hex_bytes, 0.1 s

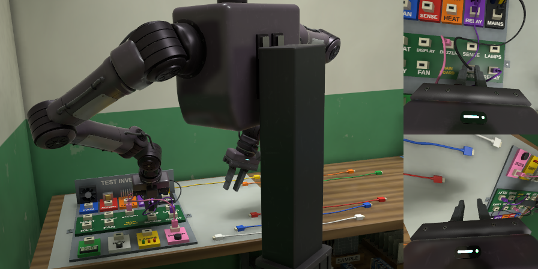R 74 496 1360, -38 92 -1, -81 -34 -48, 30. L -187 531 1326, -10 88 46, 98 0 22, 17. Base. Camera 1442, -1 23 97, 100 5 0

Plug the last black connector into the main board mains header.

8197EA80782A817772BAC800800800800800800FFF800800800
